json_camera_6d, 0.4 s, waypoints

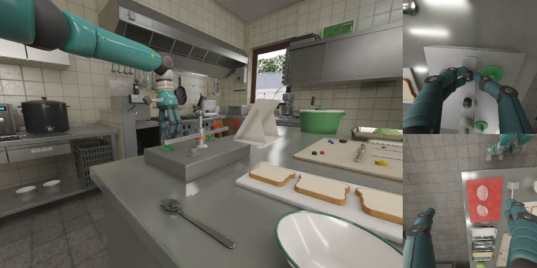R 519 -176 -253, 0 99 17, -71 -12 70, 126, tips 0 -75 146, 12 74 147, -12 74 147. L -112 -2 579, 8 99 14, -71 -4 70, 10, tips 0 14 145, 12 -12 147, -12 -14 146. Base. Head 45 10. Camera 227, 0 -98 -17
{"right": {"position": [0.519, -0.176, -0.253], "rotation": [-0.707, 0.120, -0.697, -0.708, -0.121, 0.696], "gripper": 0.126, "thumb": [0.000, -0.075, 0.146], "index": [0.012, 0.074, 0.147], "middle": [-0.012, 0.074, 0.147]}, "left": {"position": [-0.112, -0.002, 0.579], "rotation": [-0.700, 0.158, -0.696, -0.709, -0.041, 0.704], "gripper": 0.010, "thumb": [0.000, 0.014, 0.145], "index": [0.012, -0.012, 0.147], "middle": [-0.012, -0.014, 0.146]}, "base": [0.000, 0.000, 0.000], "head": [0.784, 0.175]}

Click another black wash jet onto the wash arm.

{"right": {"position": [0.519, -0.176, -0.252], "rotation": [-0.706, 0.118, -0.698, -0.708, -0.120, 0.696], "gripper": 0.126, "thumb": [0.000, -0.075, 0.146], "index": [0.012, 0.074, 0.147], "middle": [-0.012, 0.074, 0.147]}, "left": {"position": [-0.112, -0.007, 0.579], "rotation": [-0.699, 0.156, -0.698, -0.710, -0.041, 0.703], "gripper": 0.009, "thumb": [0.000, 0.015, 0.145], "index": [0.012, -0.013, 0.146], "middle": [-0.012, -0.016, 0.146]}, "base": [0.000, 0.000, 0.000], "head": [0.784, 0.175]}
